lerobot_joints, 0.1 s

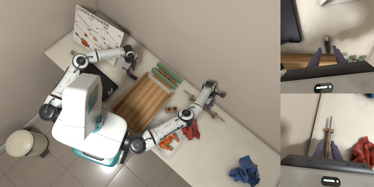R joints 91 45 -120 30 -94 79 98, 511 -680 64, -16 -46 -87, -94 34 0, 31. L joints 99 -1 -113 52 -61 73 125, 555 -30 81, -4 -13 -99, 98 -21 -1, 50. Torso joints 391. Base. Camera -5 -193 1286, 33 3 -94, 34 -94 9
{"right_j1.pos": 91.1, "right_j2.pos": 45.2, "right_j3.pos": -120.1, "right_j4.pos": 29.9, "right_j5.pos": -93.9, "right_j6.pos": 78.7, "right_j7.pos": 97.5, "right_grip.pos": 24, "left_j1.pos": 98.8, "left_j2.pos": -1.4, "left_j3.pos": -113.4, "left_j4.pos": 51.7, "left_j5.pos": -61.1, "left_j6.pos": 73.2, "left_j7.pos": 125.3, "left_grip.pos": 39, "t1.pos": 391.2, "forward.pos": 0.0, "left.pos": 0.0, "turn_left.pos": 0.0}

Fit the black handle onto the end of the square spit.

{"right_j1.pos": 91.2, "right_j2.pos": 45.3, "right_j3.pos": -120.1, "right_j4.pos": 30.0, "right_j5.pos": -93.9, "right_j6.pos": 78.7, "right_j7.pos": 97.5, "right_grip.pos": 24, "left_j1.pos": 97.3, "left_j2.pos": -1.9, "left_j3.pos": -114.0, "left_j4.pos": 51.4, "left_j5.pos": -61.9, "left_j6.pos": 71.3, "left_j7.pos": 125.8, "left_grip.pos": 39, "t1.pos": 391.2, "forward.pos": 0.0, "left.pos": 0.0, "turn_left.pos": 0.0}
